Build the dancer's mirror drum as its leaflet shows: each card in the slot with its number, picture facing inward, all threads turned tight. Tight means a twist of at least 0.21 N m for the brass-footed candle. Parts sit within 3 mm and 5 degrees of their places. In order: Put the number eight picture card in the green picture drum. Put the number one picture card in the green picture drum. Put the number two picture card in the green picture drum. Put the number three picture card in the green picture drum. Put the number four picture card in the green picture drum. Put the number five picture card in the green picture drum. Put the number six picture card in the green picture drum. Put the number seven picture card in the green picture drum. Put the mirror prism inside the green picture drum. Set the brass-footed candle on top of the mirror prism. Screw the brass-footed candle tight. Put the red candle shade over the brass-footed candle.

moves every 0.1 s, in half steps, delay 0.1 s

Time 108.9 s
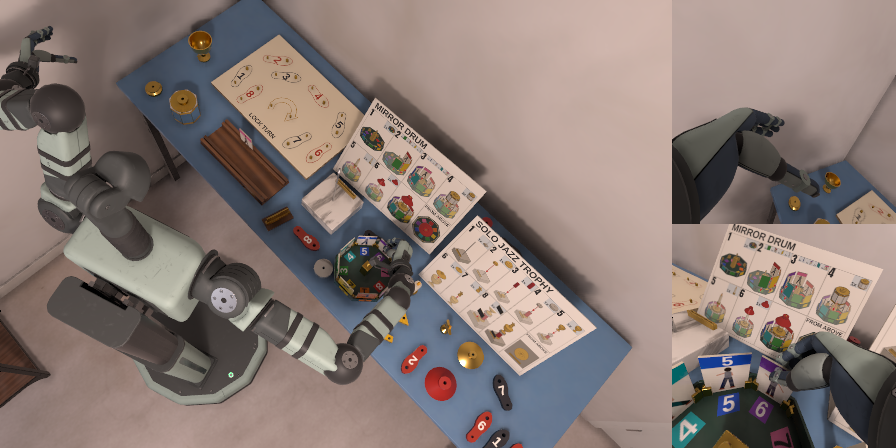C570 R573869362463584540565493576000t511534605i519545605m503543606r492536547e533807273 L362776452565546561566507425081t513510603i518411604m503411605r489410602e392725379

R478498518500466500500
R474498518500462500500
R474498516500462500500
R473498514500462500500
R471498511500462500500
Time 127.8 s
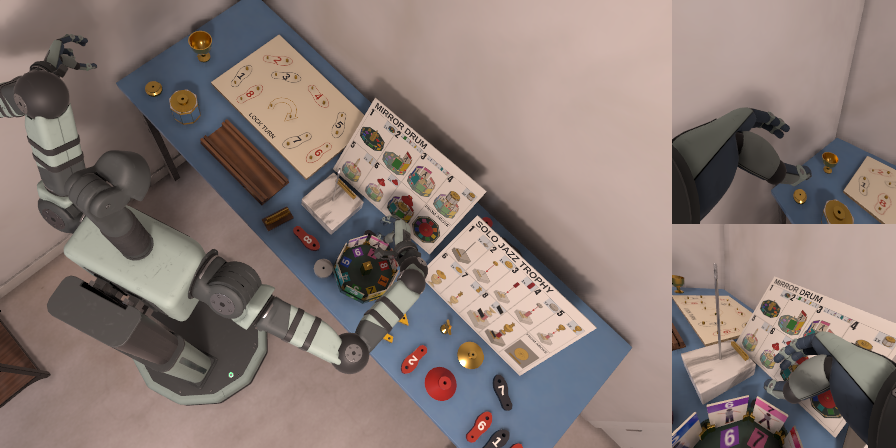C570 R566846370452581534541487590024t512521604i520557605m505557606r492533555e537804278 L373792459566562543540519411055t513494605i520427606m505427605r492466556e383726387

R471394535501504509500 L537560525500528524500e495526545
R467398543501504509500 L537560525500530524500e489522537
R457412554501504512500 L534560525498530526500e496524537
R448432568502508516500 L536562524500528527500
R439460580502510520500 L537560525501528526500
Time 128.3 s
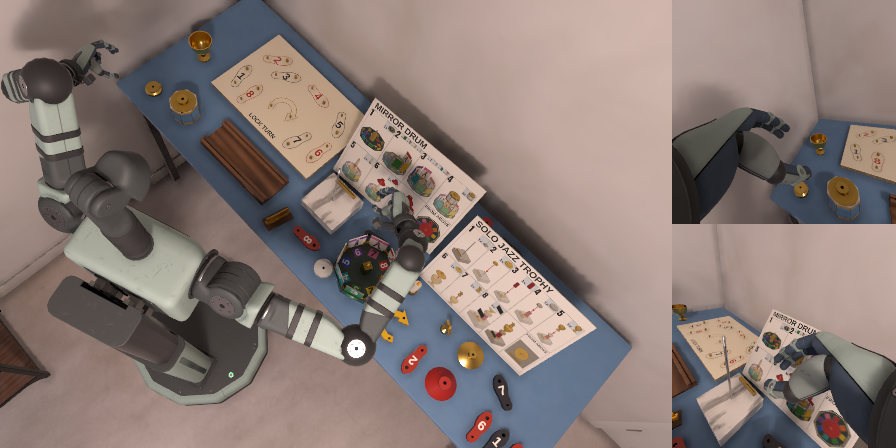C570 R558820380446576536545490588024t512521604i520557605m505557606r492533555e540795282 L383809465558577526509525404055t513494605i520427606m505427605r492466556e381732399

R436484586503510522500 L540560526501528526500
R434498590503510522500 L539560524500530527500
R434502590503510522500 L541560523498528526500
R445502571503508518500 L541560523498528526500
R471500535501506509500 L539560524500528524500
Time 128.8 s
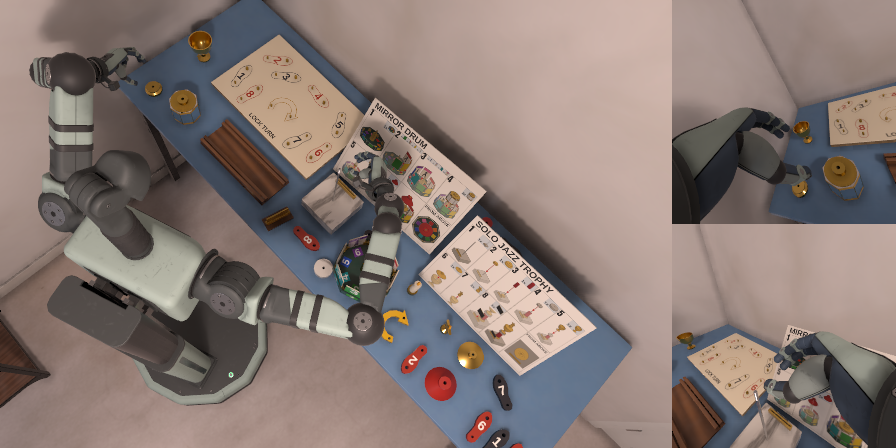C570 R542814404437565542554498584024t512521604i520558605m505557606r492533555e542781293 L393826471543589512478524405055t513494605i520427606m505427605r492466556e388742409

L539560521501530526500
L540558518501530526500
L541558520500528527500e545554522
L542562525500528527500e544556521
L542566525500528527500e539560521
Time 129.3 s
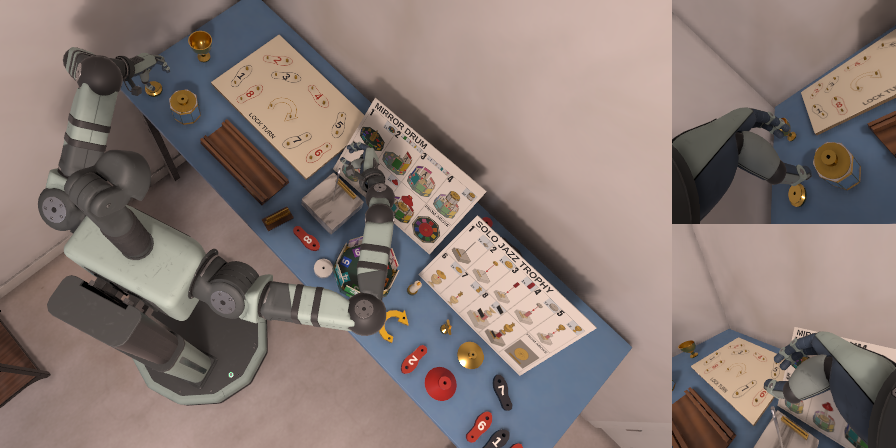C570 R538814408435562544556500583024t512521604i520558605m505557606r492533555e542779296 L403842477523597503449515415055t513494605i520427606m505427605r492466556e398754416

R497498500 L539570524500528524500e533562519
L534582517501526522500
L526598513500520517500
L516582508501512512500
L505542504
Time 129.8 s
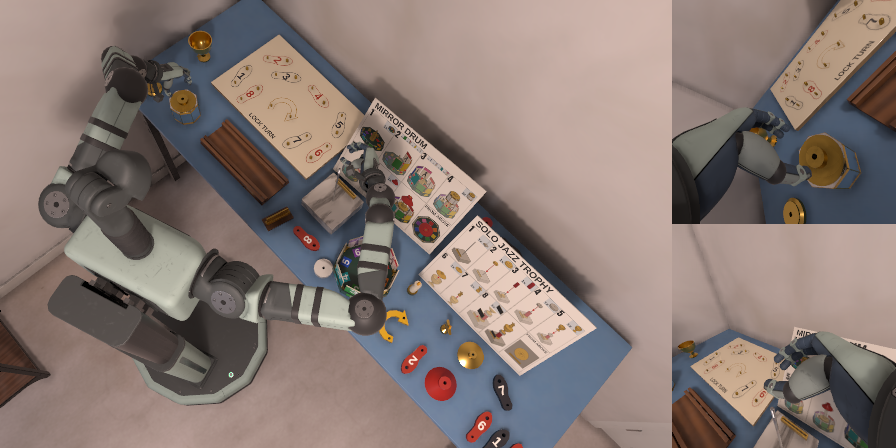C570 R538814408435562544556500583024t512521604i520558605m505557606r492533555e542779296 L413863483502600499429501430055t513494605i520427606m505427605r492466556e405771421

hold
hold
hold
hold
hold
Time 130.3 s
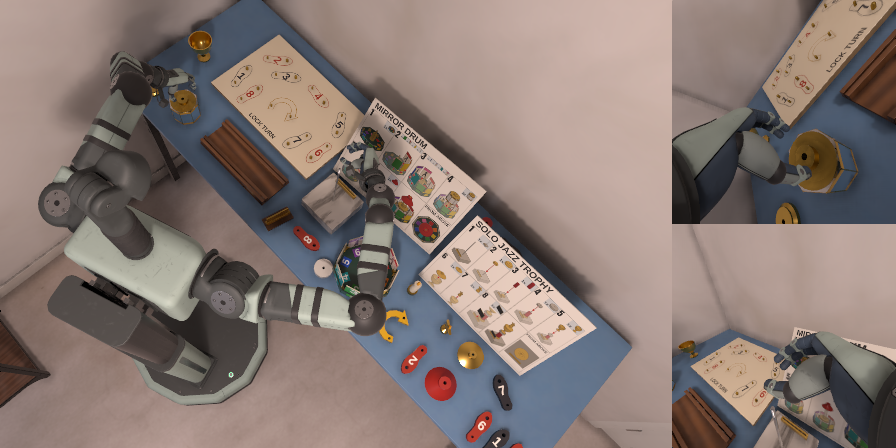C570 R538814408435562545556500583024t512521604i520558605m505557606r492533555e542780296 L413868483500600500428500431055t513494605i520427606m505427605r492466556e406775422

L494498499
hold
hold
hold
hold
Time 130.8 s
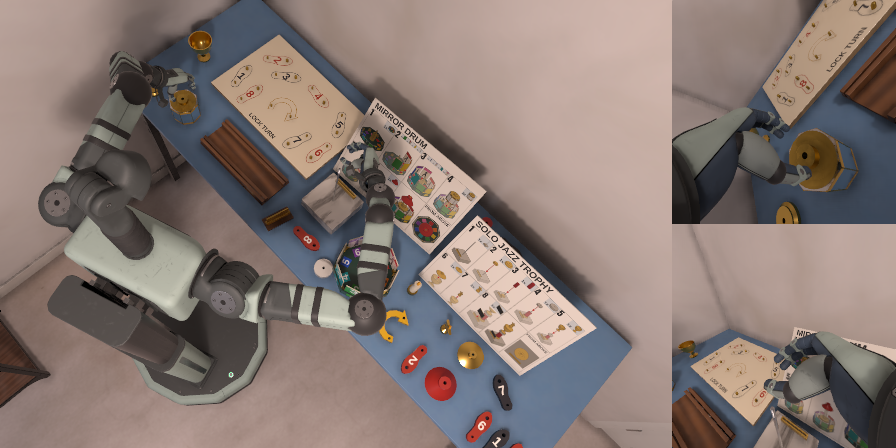C570 R538814408435562544556500583024t512521604i520558605m505557606r492533555e542779296 L413868483500600500428500431055t513494605i520427606m505427605r492466556e406775422

L493512497500502500500
L488526494
L489530495
L493526497
L498522497
L499518498
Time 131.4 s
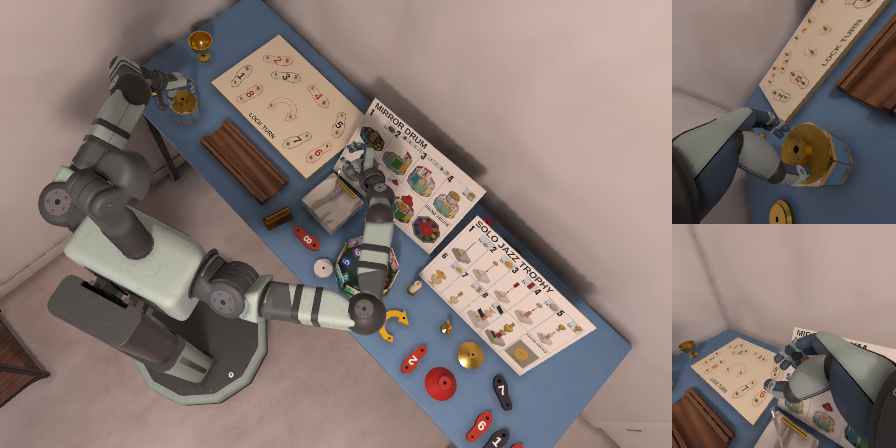C570 R538814408435562544556500583024t512521604i520558605m505557606r492533555e542779296 L412874483500600500427500431055t513494605i520427606m505427605r492466556e405778424

L499508498
L499502498
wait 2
Lt500498500i500501500m500502500
Lt500495500i500504500m500505500
Lt500495500
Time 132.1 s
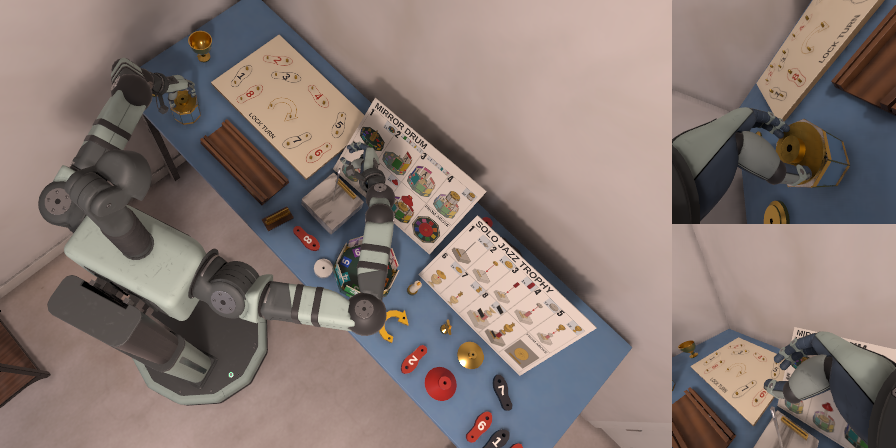C570 R538814408435562544556500583024t512521604i520558605m505557606r492533555e542779296 L412876482500600500427500431054t513494604i520427606m505427605r492466556e405780424

Lt500495500i500504500m500505500
Lt500496500i500504500m500505500
Lt500496500i500505500m500505500
Lt500496500i500505500m500505500
Lt500496500i500505500m500505500
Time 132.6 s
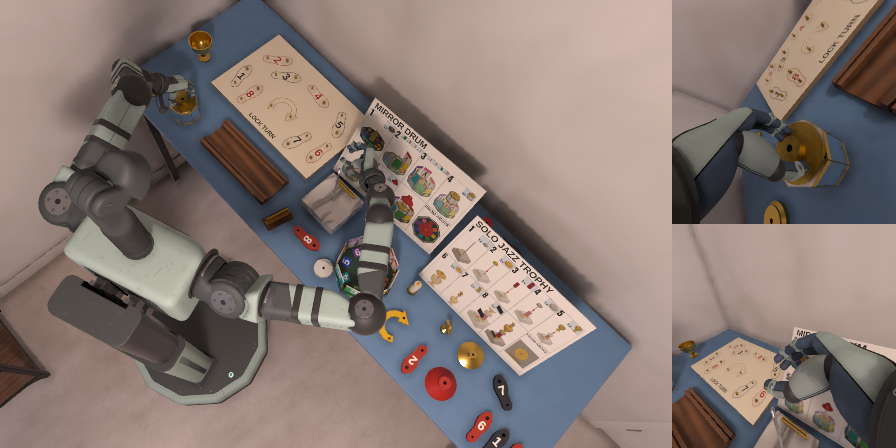C570 R538814408435562544556500583024t512521604i520558605m505557606r492533555e542779296 L412876482500600500427500432040t513487605i520434606m505435605r492466556e405780424

Lt500496500i500506500m500505500
Lt500496500i500506500m500505500
Lt500496500i500506500m500501500
Lt500499500i500506500m500499500
Lt500496499i500503499m500503499
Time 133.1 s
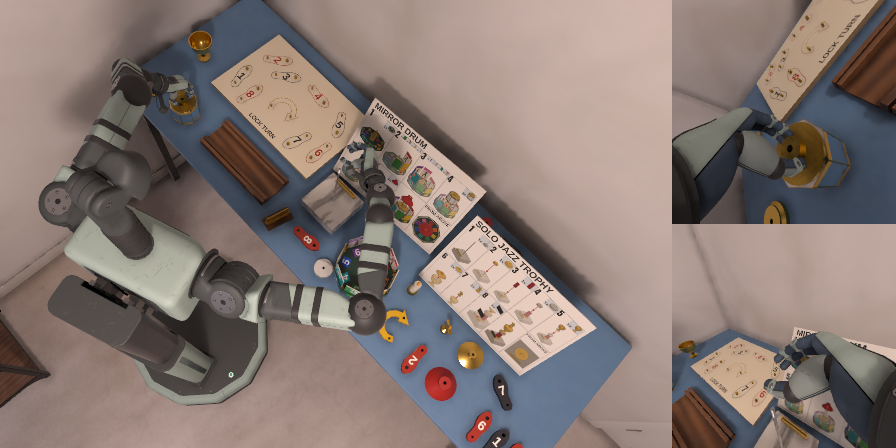C570 R538815408435562544556500583024t512521604i520558605m505557606r492533555e542779296 L412876483500600500427500432029t513483605i520441606m505440606r492466556e405780424

Lt500488497i499506498m500507498r500500498
Lt501484496i499507497m500509497
Lt501487497i499507498m500506498r500500497
Lt501485497i499508498m500507498
L497500500r500500498e480492507
Lt501485496r500500498e459478512
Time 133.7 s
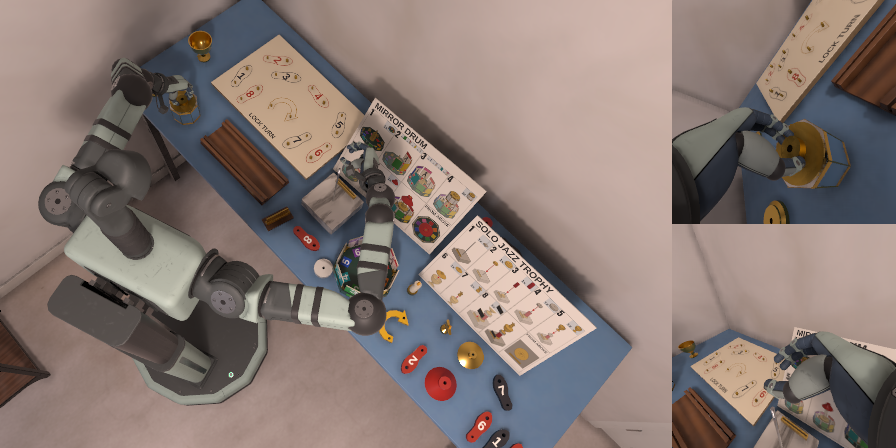C570 R538814408435562544556500583024t512521604i520558605m505557606r492533555e542779296 L412876482500600500427500431026t513481604i520443605m505442605r492466553e405780424

L494500499t502484496r500500498e444474515
Li499508498r500500498e443478513
Lt501484496i499509498r500500498e439480511
Lm500508498r500500498e436486510
Lt501483496r500499498e435492509
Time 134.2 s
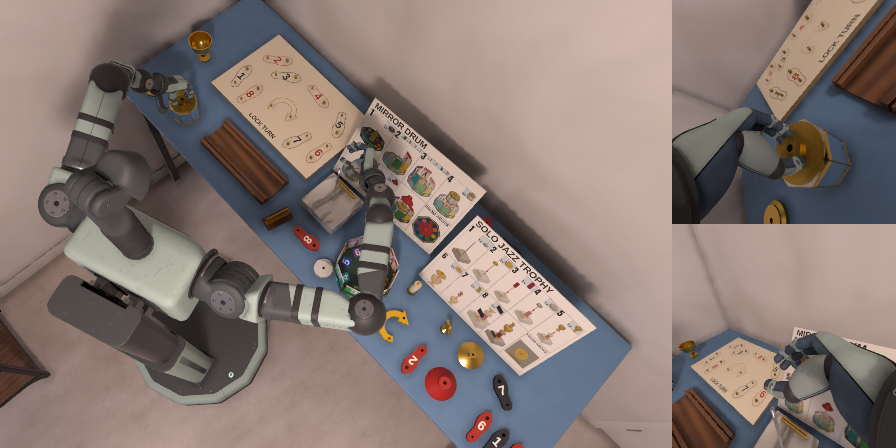C570 R538814408435562544556500583024t512521604i520558605m505557606r492533555e542779296 L412876482500600500427500432026t513481604i520443605m505442605r492466550e392773427

L496502498m500508497e439498506
Lt501482495i498510497r500499499e436504506
Lt501481495i498511497m500509497r500499499e436512506
Lt502480494m500509497e436516503
L496502498500498500500r500499499e441522503
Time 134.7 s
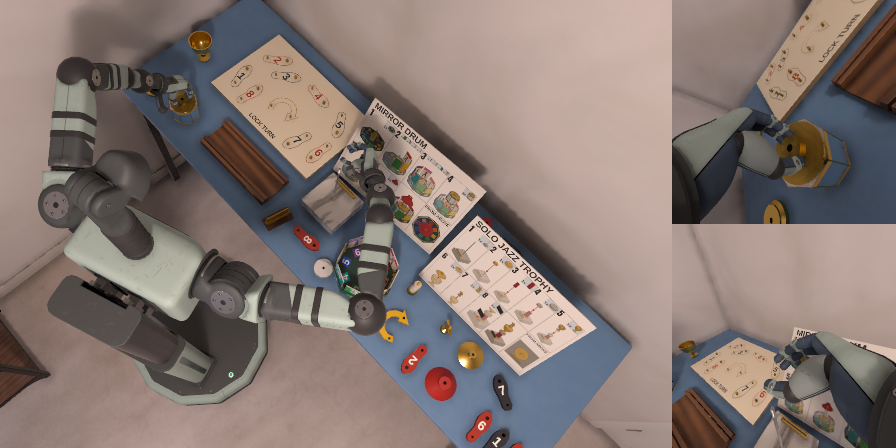C570 R538814408435562544556500583024t512521604i520558605m505557606r492533555e542779296 L412876482500600500427500432026t513481604i520443605m505442605r492465548e375772428

L496504498e447524501
L496502498e451528500
L496498498e467518499
L496486498
L497446500
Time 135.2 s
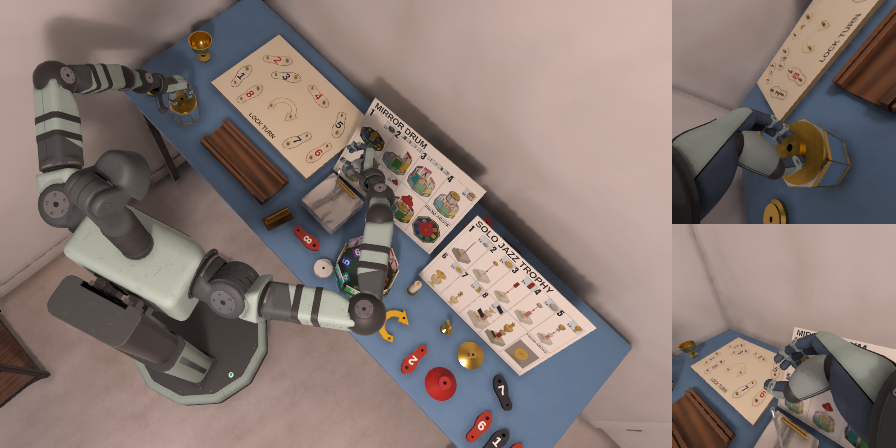C570 R538814408435562544556500583024t512521604i520558605m505557606r492533555e542779296 L412876482500600500427500431025t513480604i520442605m505442605r492464547e361777428

L500402500
L504380495
L512386486500502500500
L537414466498506501500
L564446445498510501500
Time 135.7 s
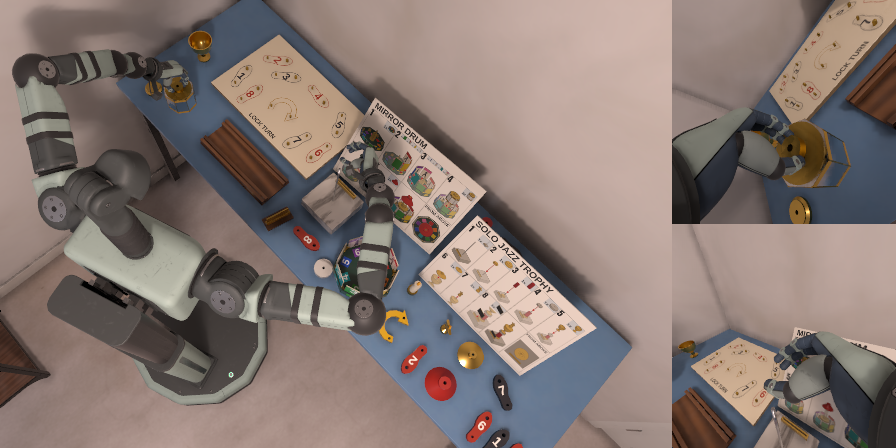C570 R538814408435562544556500583024t512521604i520558605m505557606r492533555e542779296 L413854482500600501427501432026t513480604i520443605m505442605r492464547e357763422

L581468434500514500500e529472492
L586476427500516500500
L585480426499514498500
L585482426499514498500
L586482427500514500500
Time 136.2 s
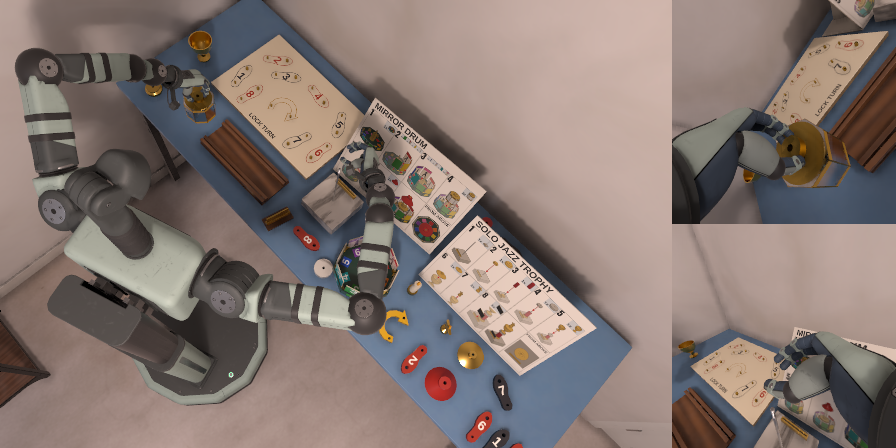C570 R538815408435562544556500583024t512521604i520558605m505557606r492533555e542779296 L433845465500600500419500441026t513480604i520442605m505442605r492464547e365754419

L586482427500516500500
L586482427500516500500
L583482427499514498500
L585480426499514498500
L585480426502514499500
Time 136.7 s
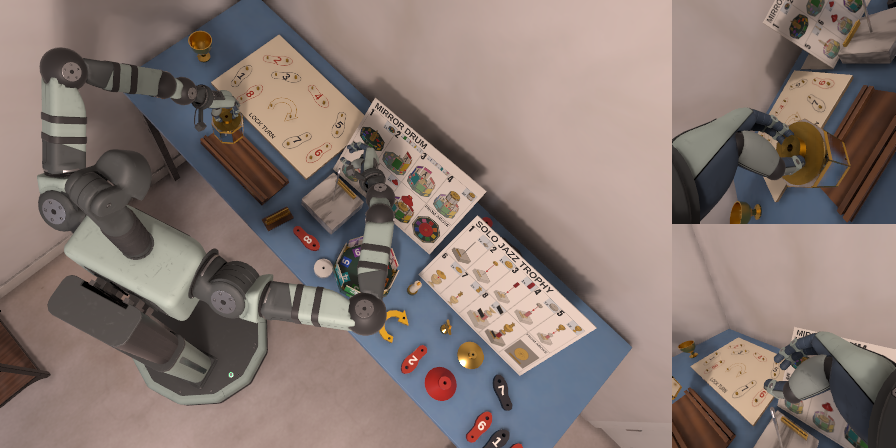C570 R538815408435562544556500583024t512521604i520558605m505557606r492533555e542779296 L455841446500600500412500452026t513480604i520442605m505442605r492464547e380748416

L585482426502514499500e566496483
L584482429500514500500
L584482429499516498500
L583482427499516498500
L585480426500514500500
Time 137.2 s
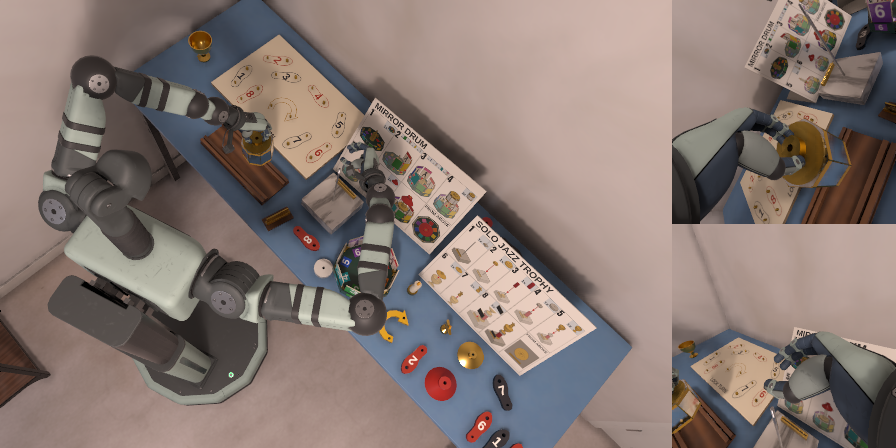C570 R538815408435562544556500583024t512521604i520558605m505557606r492533555e542779296 L478837427500600500407500464026t513480604i520442605m505442605r492464547e398746410

L585480426502514499500
L585480426500514497500
L578482430499514498500
L548488457
hold
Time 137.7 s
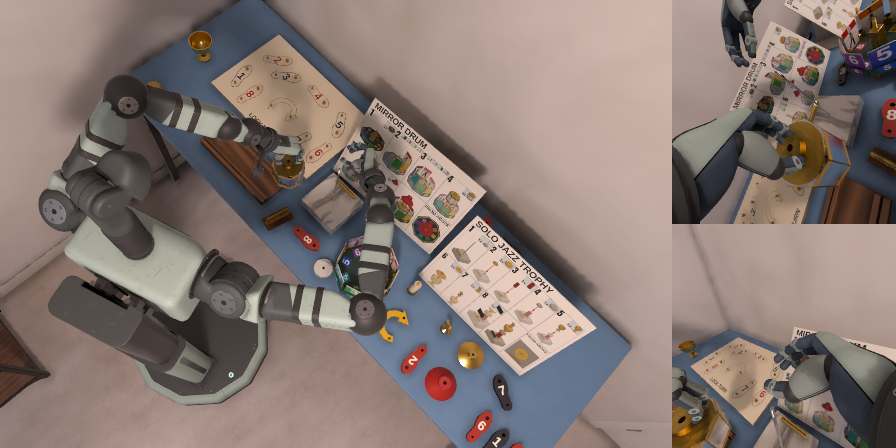C570 R538815408435562544556500583024t512521604i520558605m505557606r492533555e542779296 L501832408500600500403500476026t513480604i520442605m505442605r492464547e415748401

hold
L494496502
hold
B499495498
B496485493
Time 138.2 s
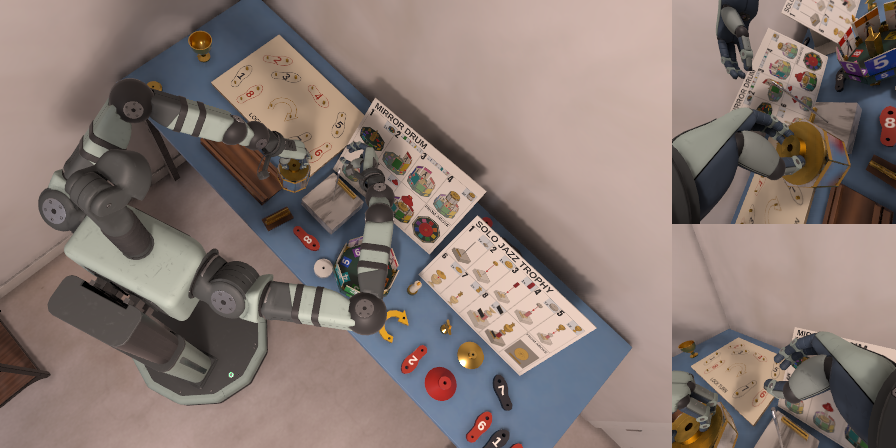C570 R538814409435562544556500583024t512521604i520558605m505557606r492533555e542779296 L503832407500600500403500477026t513480604i520442605m505442605r492464547e416748400

B493474489
L505498489501502502500 B490464484
B487456481
B485450478
B484447477
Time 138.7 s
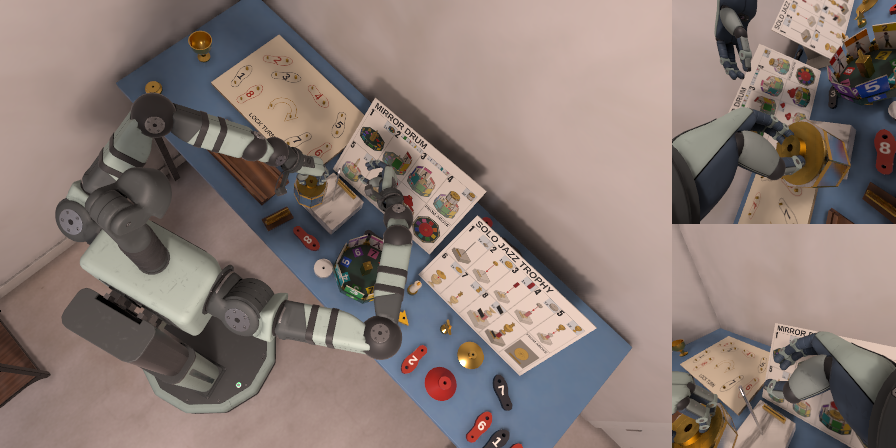C570 R553814393437562547560500580024t512521604i520558605m505557606r492533555e552779280 L518832392500600500402500483026t513480604i520442605m505442605r492464547e431748389

B484445475
B485446476
B485448477
B486453479
B488460482
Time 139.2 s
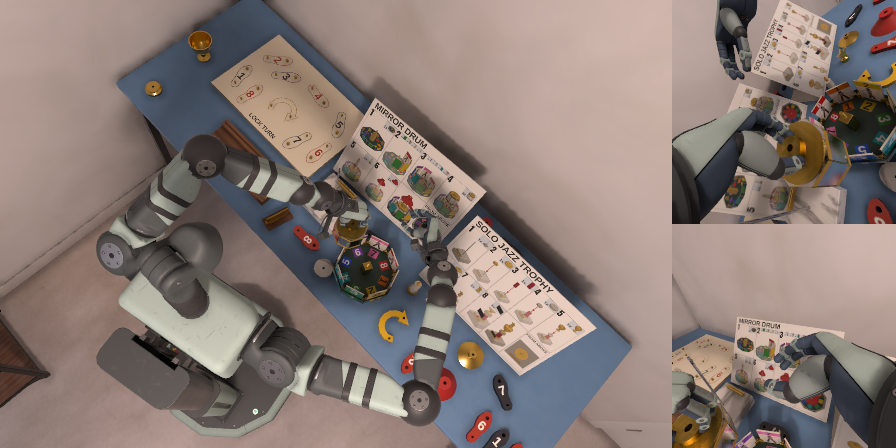C570 R581815360441562553567500575024t512521604i520558605m505557606r492533555e570779249 L545832363500600500400500491026t513480604i520442605m505442605r492464547e458748367

B491469486
B494478491
B497489495
hold
hold
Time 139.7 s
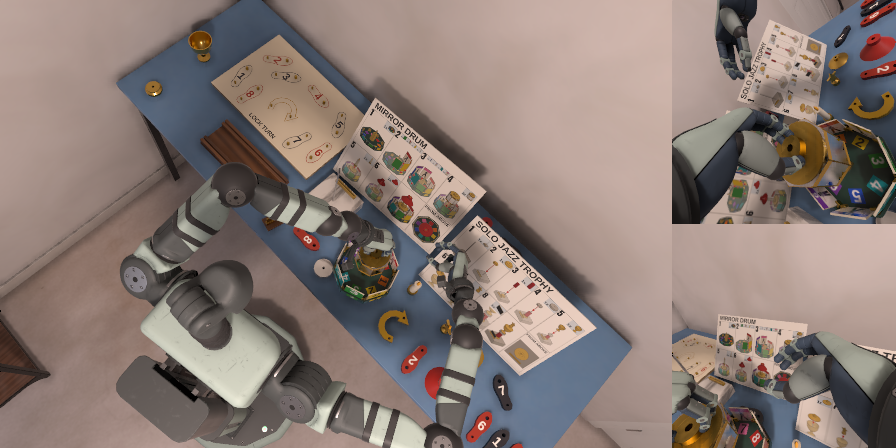C570 R594814342444562555570499572024t512521604i520558605m505557606r492533555e578779232 L558832346500600500400500496026t513480604i520442605m505442605r492464547e472748355

hold
hold
hold
hold
hold
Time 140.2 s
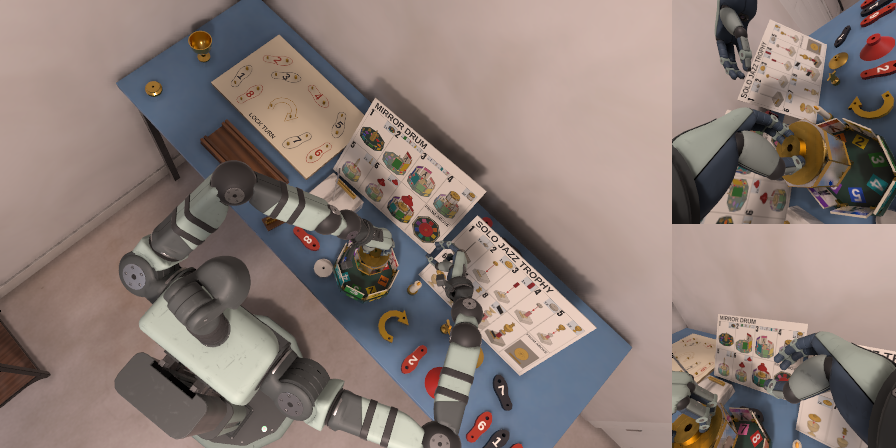C570 R593815342444562555570500571024t512521604i520558605m505557606r492533555e577779231 L558832347500600500400500496026t513480604i520442605m505442605r492464547e472748355

hold
hold
hold
L499520499
L497540500
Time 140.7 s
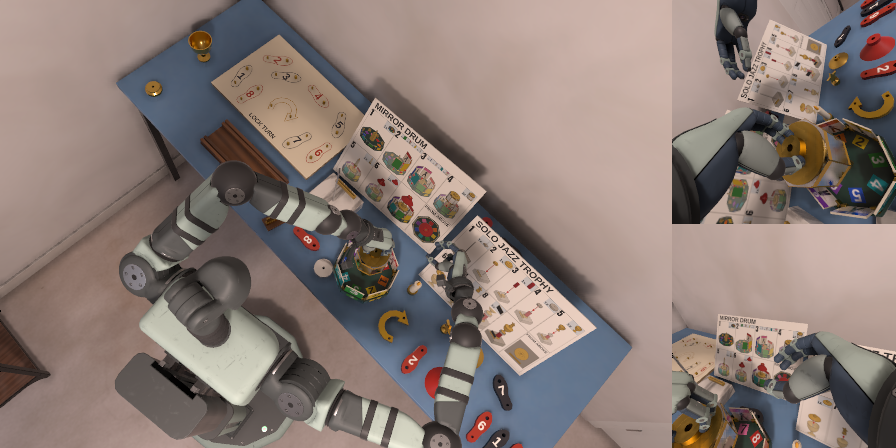C570 R593814343444562555570500571024t512521604i520558605m505557606r492533555e577779231 L558832347500600500400500496026t513480604i520442605m505442605r492464547e472748355

L496534501
hold
L496498499
hold
hold
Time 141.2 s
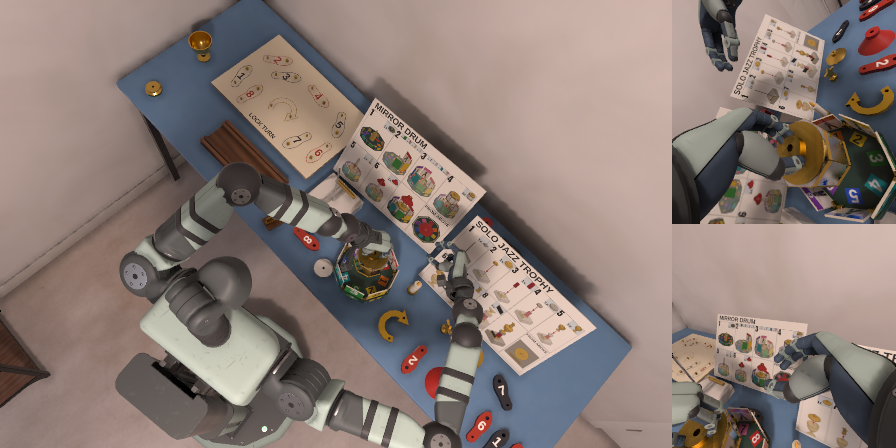C570 R593815343444562555570500571024t512521604i520558605m505557606r492533555e577779231 L558838347500600500400500496026t513480604i520442605m505442605r492464547e474751356

hold
L500512500500496500500
L503528500500494500500
L501536499
L499534499
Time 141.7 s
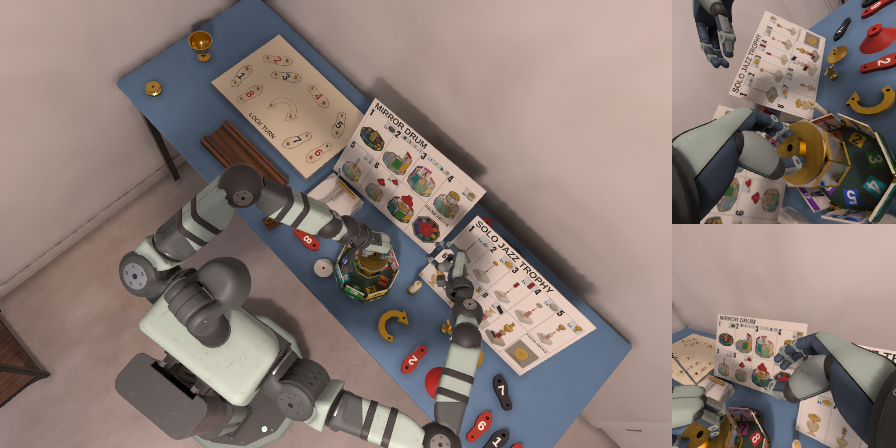C570 R593814343444562555570500571024t512521604i520558605m505557606r492533555e577779231 L559841347500600500400500493026t513480604i520442605m505442605r492464547e476753356

L496526499
L494518500
L496514499
L497512500
L497506500
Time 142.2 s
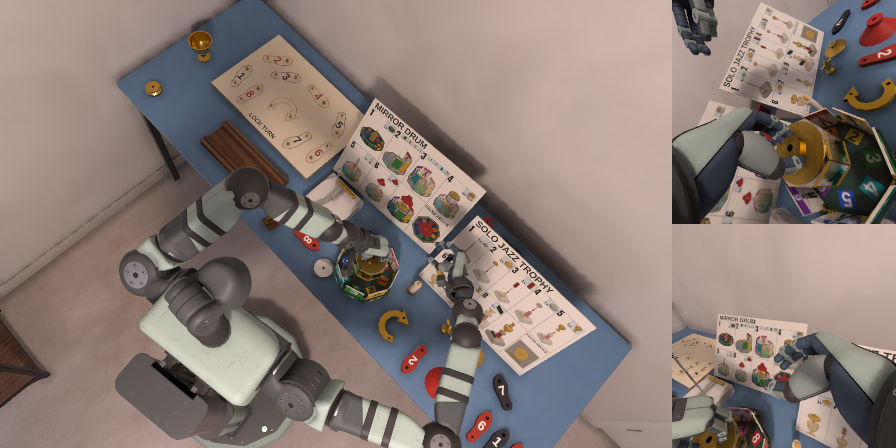C570 R593815343444562555570500571024t512521604i520558605m505557606r492533555e577779231 L559848347500600500400500493026t513480604i520442605m505442605r492464547e478757356

hold
hold
hold
L497516500
L497534500e513534513
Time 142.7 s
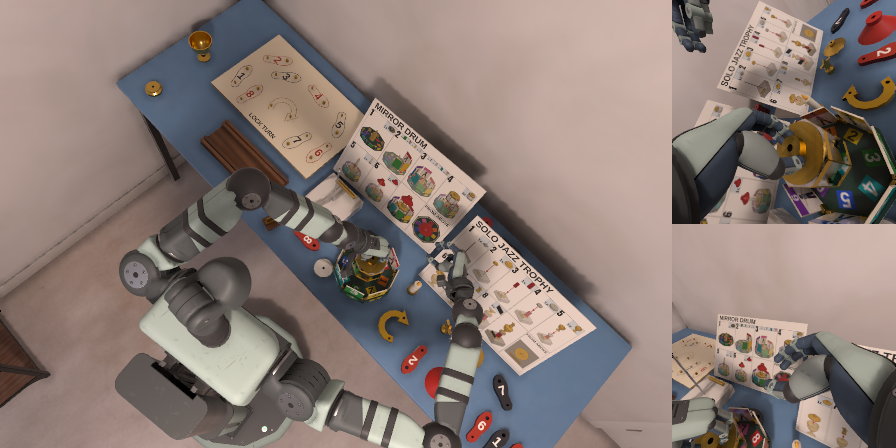C570 R593814342444562555570500571024t512521604i520558605m505557606r492533555e577779231 L559849347499600500400499493025t513480604i520442605m505442605r492464547e478758356

L497542500e511542520
L497538500e511540517
L497532500
L497528497
L497524500
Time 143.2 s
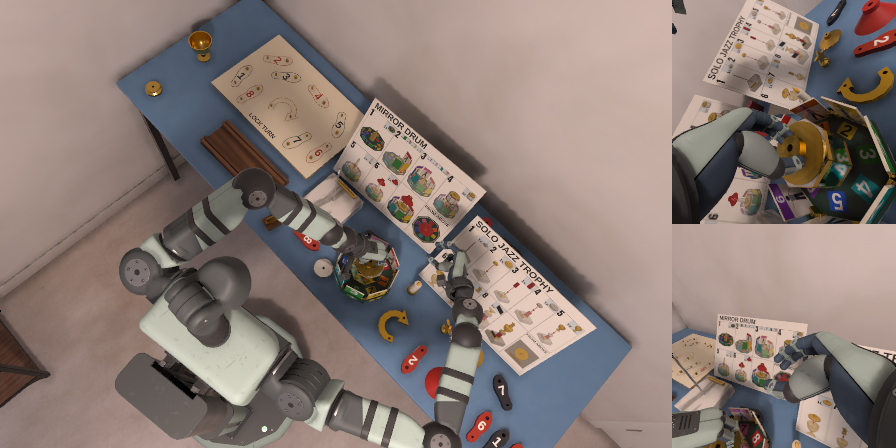C570 R593814343444562555570500571024t512521604i520558605m505557606r492533555e577779231 L559859347499600499400499493026t514481604i520443605m505443605r492464547e481765360

L499518501e506526508
L499514501e501526513
L497512500e501522510
Le503516506
hold
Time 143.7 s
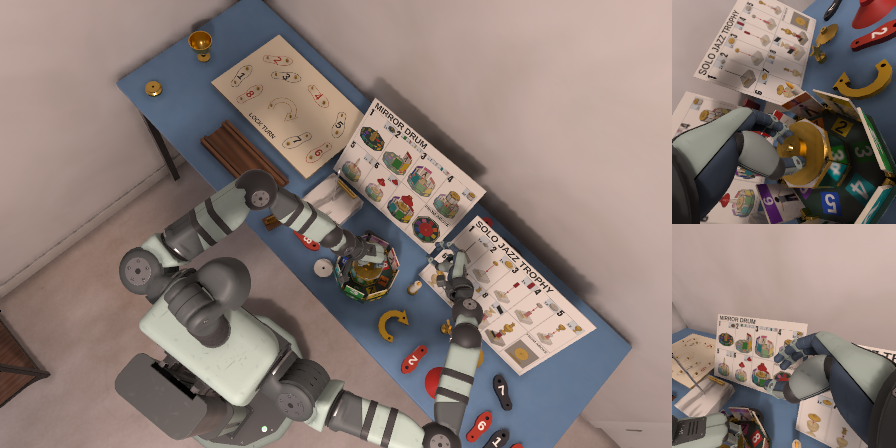C570 R593814342444562555570500571024t512521604i520558605m505557606r492533555e577779231 L559864347500600500400500493026t514481604i520443605m505443605r492464547e482771362

hold
Rt500498500i500502500m500502500 L499500501t500484497i499508498m500507498
Rt500495500i500506500m500506500 Lt500495499i500503499m500502499
Rt500492500i500508500m500508499 Lt500500499i500499500m500499500
Rm500506500 Lt500500499
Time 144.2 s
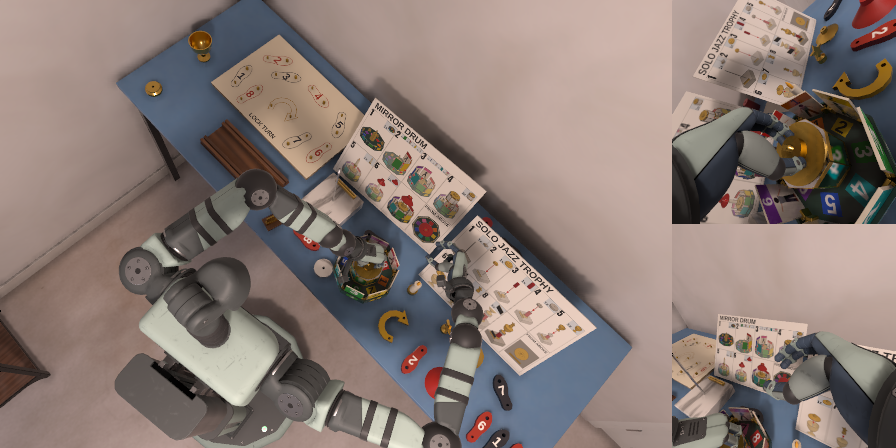C570 R593814342444562555570500571030t512518604i520561605m505561606r492533555e577779231 L559864347500600500400500493027t513483605i520443605m505443605r492464547e481771362

Li500498500m500499500
Lt500499500m500498500
Lt500502500i500496500m500496500
Lt500506500i500490500m500492500r500501502
Lt499510500i499486500m500490500r500501504
Lt499506500i499486499r500501505
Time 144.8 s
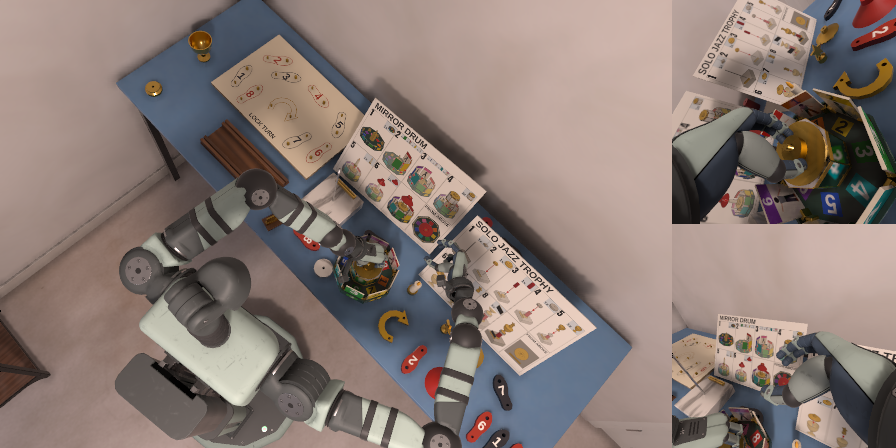C570 R593815343444562555570500571040t512513604i520566605m505565606r492533555e577779231 L559864347500600500400500493035t513486604i520439605m505438605r492464547e481771362

Lt500502500i499490499m500495500r500501505
Li500498500m500497500r500501504
R496500499500498497500 L497496497i501504501r500501503
R499512496499488490500 L497480497
R501526496497478480500 L496458501r500500501
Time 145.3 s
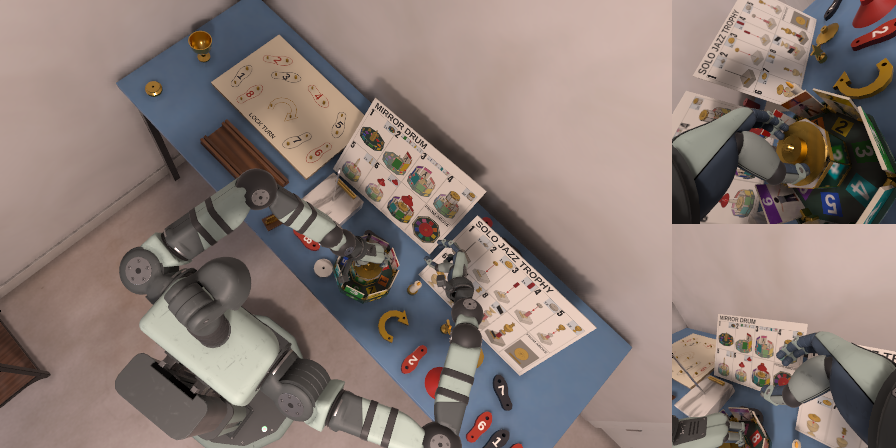C570 R593815342444562555570499572040t512513604i520566605m505565606r492533555e577779231 L559864347500600500400500493050t513491604i519427605m505430605r492466554e481771362

R501534496496472476500 L487432510497496500500i500502500m500501500r500500501
R500534494496472476500 L476416521494492497500
R500532494496470476500 L453424544489486492500
R497532494496470476500 L434446561482480487500
R497534497496472476500 L424462574479476487500
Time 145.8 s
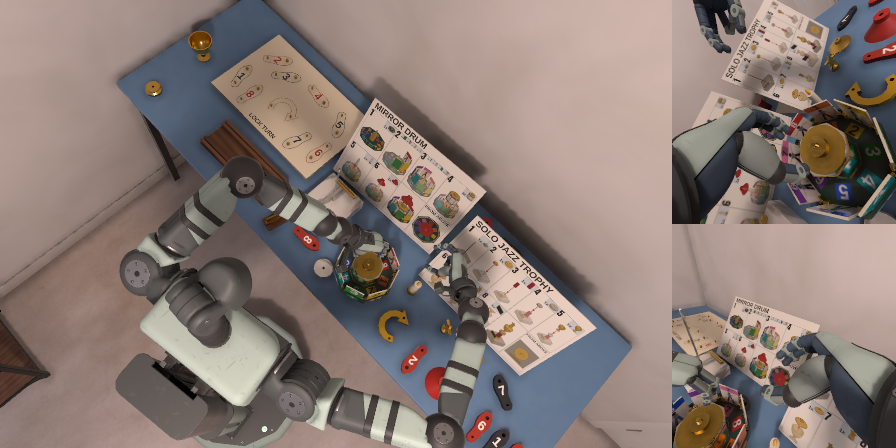C570 R594823341446575539550490586040t512513604i520566605m505565606r492533555e579777236 L554848351503600496401502487048t513491604i520430605m505430605r492466555e472760366

R499534496497472475500 L421466577479476487500
R501534493497472475500 L421468574480476486500e391502561
R500534492496472476500 L421468571480474486500
R499534493496472476500 L422468572477474486500
R499534496496470476500 L421466574477476486500
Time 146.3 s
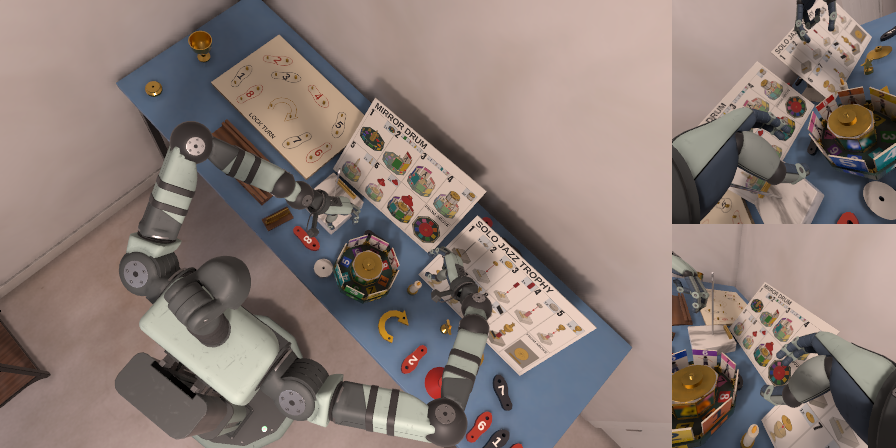C570 R595833339456587523523486596040t512513604i520566605m505565606r492533555e580774243 L535839370518596480407510465048t513491604i520431605m505430605r492466555e444757383

R500534494496470476500 L421468574479476487500
R499532493497472475500 L421468574480476486500
R499534493497472475500 L422468572479474485500
R499534493496472476500 L421468571479474487500e397534499
R499536493496472476500 L421468571479476487500
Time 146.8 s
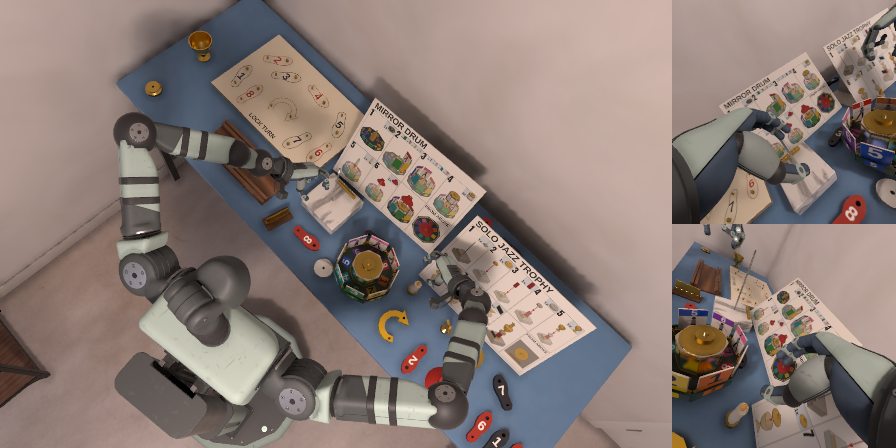C570 R596843337472595511493487599040t512513604i520566605m505565606r492533555e580772251 L516830390536587468419512442048t513491604i520431605m505430605r492466555e414762387

R499540493496470476500 L422468572480476486500
R499546493496470476500 L422470572480474486500
R499554493496472476500 L422470572479474487500
R500570494497476477500 L424468571477476486500
R499582493499480482500 L424468571480476486500
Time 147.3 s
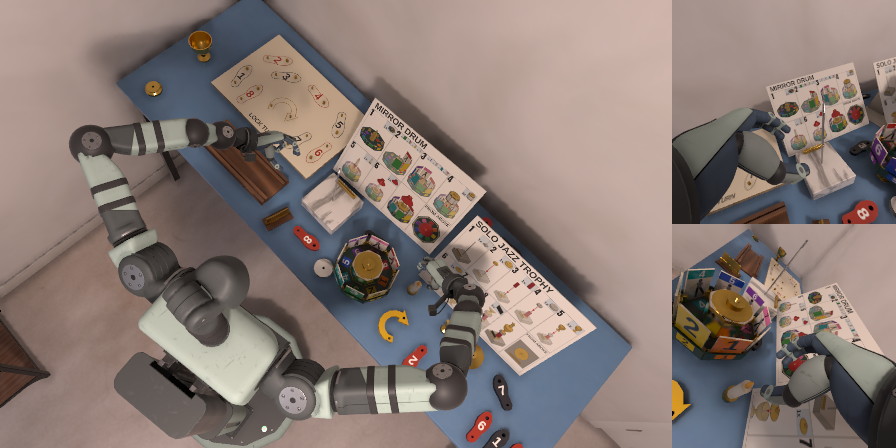C570 R597855336492600502465496594040t512513604i520566605m505565606r492533555e580771260 L497822409554575463436508424048t513491604i520431605m505430605r492466555e390771383

R500558494499488490500 L424468571480474486500
R500520497 L429470562482476487500
R499500499 L453480538486486492500
R497498497501500499500 L482492513
hold
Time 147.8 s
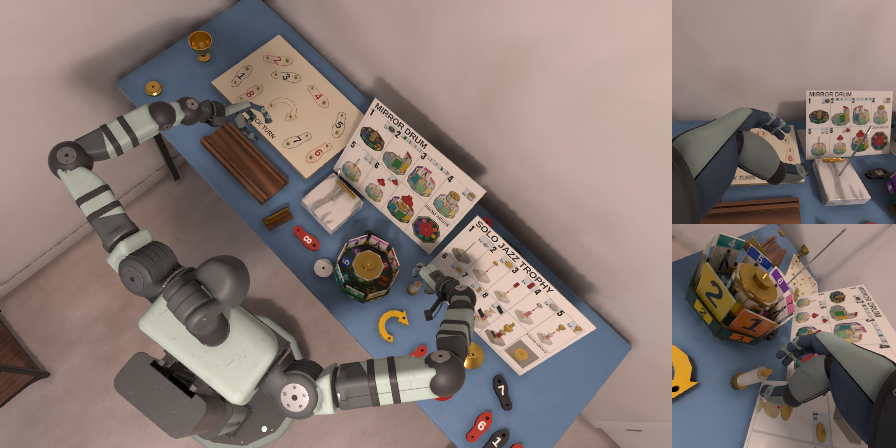C570 R597866335500600500456500590040t512513604i520566605m505565606r492533555e581775265 L480814425570561463453500412048t513491604i520431605m505430605r492466555e378779377

R500500497500500500500
hold
hold
R500498497 L499498496
R501498496 L500496494
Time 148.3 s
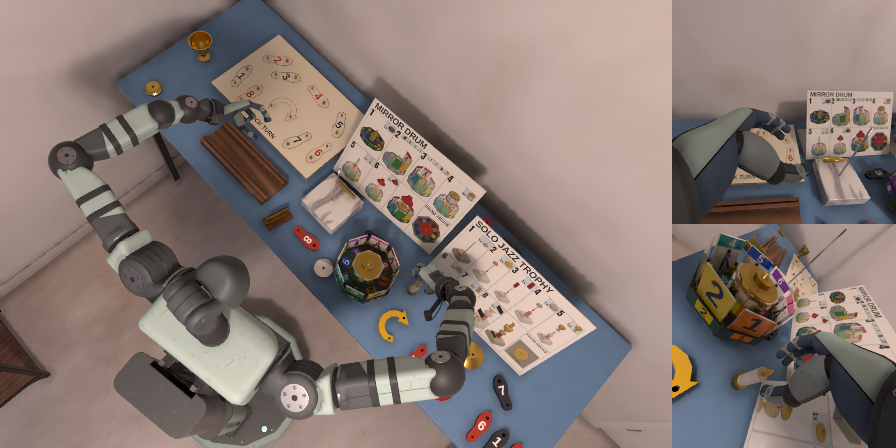C570 R597866335500600500456500590040t512513604i520566605m505565606r492533555e581774265 L480814426570561463453500412048t513491604i520431605m505430605r492466555e378779378

hold
hold
hold
hold
R494520503
R493540507
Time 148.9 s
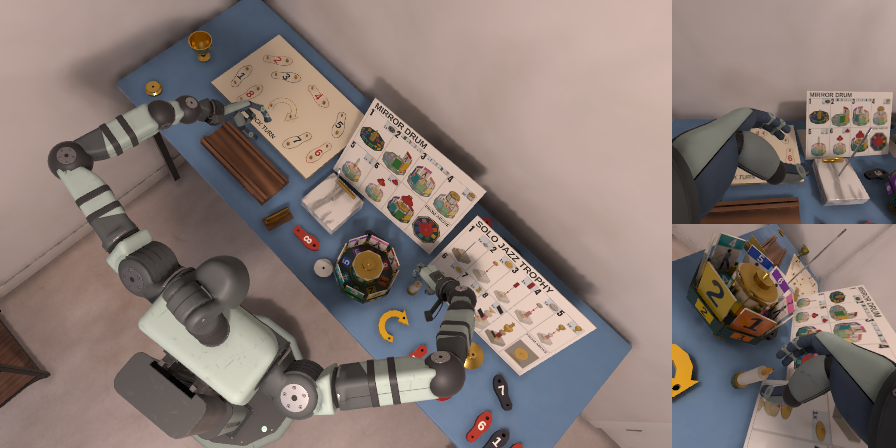C570 R598867335500600500456500590040t512513604i520566605m505565606r492533555e581775265 L480814425570561463453500412048t513491604i520431605m505430605r492466555e378779377

R494546506
R499538501 L500500497
R499530499
R500524497
R499520499
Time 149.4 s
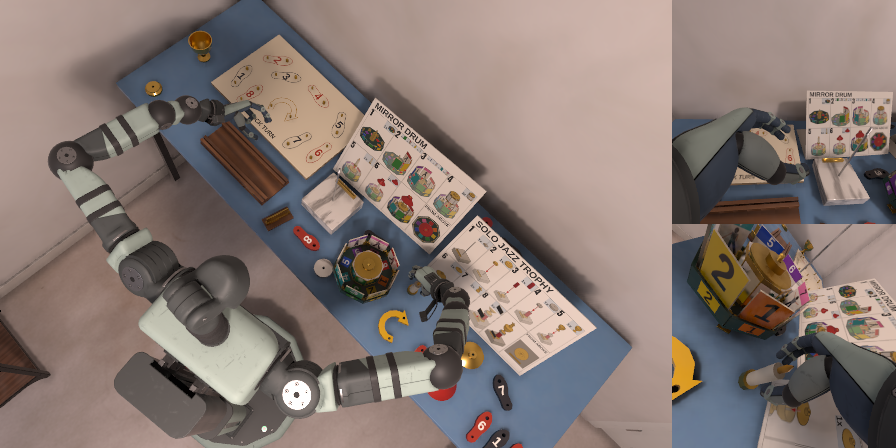C570 R597877336500600500456500590040t512513604i520566605m505565606r492533555e582781269 L480814425570561463453500412048t513491604i520431605m505430605r492466555e378779377

R499518499
hold
R500502497
hold
hold
Rt500502500i500498500m500498500 Lt499498500i500502500m500502500
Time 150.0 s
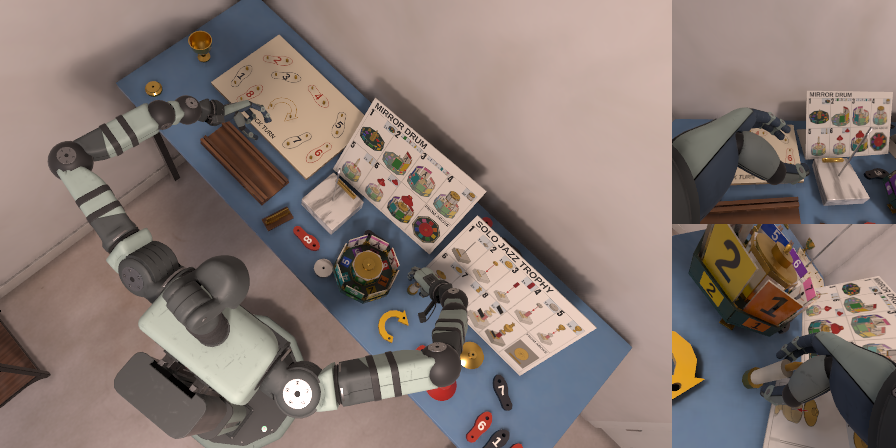C570 R597880336500600500456500590040t512513604i520566605m505565606r492533555e582784270 L480814425570561463453500412048t513491604i520431605m505430605r492466555e378779377

R499500499t500505500i500495500m500494500 Lt499494500i500505500m500505500
Li500505500
Rt500504500i500495500m500494500 Lt500498500i500501500m500501500
Rt500504500i500495500m500494500 Lt501494500i500503500m500503500r500500499
Ri500495500m500494500 Lt500500501i500501500m500501500r500500501
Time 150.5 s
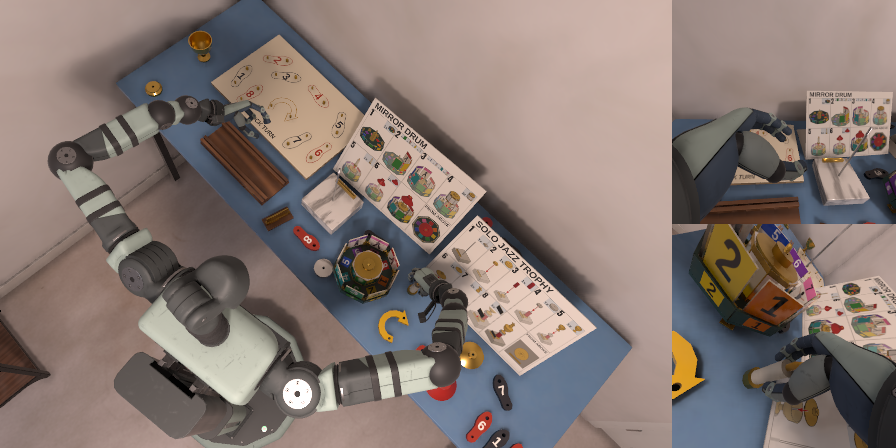C570 R597880336500600500456500590029t513517604i520560605m505559606r492533555e582784270 L480814425570561463453500412039t512486604i520435605m505434605r492466555e378779377

Rt500503500i500495500m500494500 Lt500496500i500503500m500502500r500500499
Rt500503500i500495500m500494500 Lt500501500i500501500r500500501
Rt500504500i500495500m500494499
Rt500504500i500495500m500494499 Li500499500
Rt500499500i500495500m500499499
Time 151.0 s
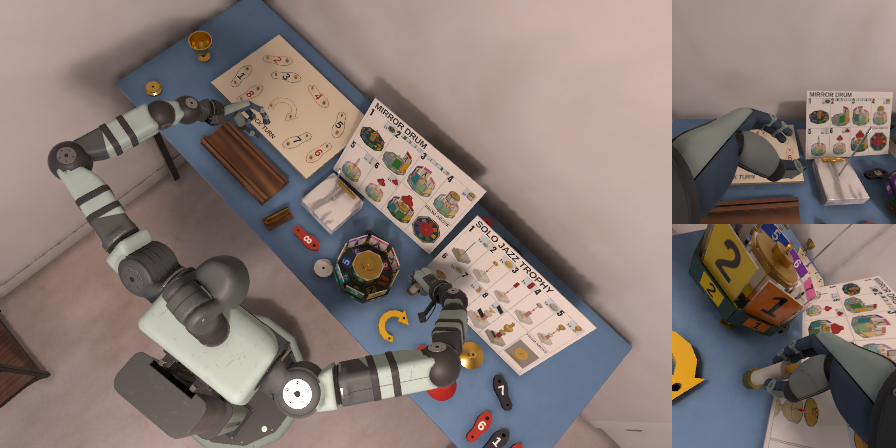C570 R597880336500600500456500590018t513521604i520552605m505551606r492533555e582784270 L480814425570561463453500412035t513485604i520437605m505436605r492466556e378779377

hold
Rt501509498i499497499m500496498
Rt502518495i498495497m499492497r500500498
R499498499 L501502493
R499492499t501516496i499493498r500500497e503506497 L520522466500498500500
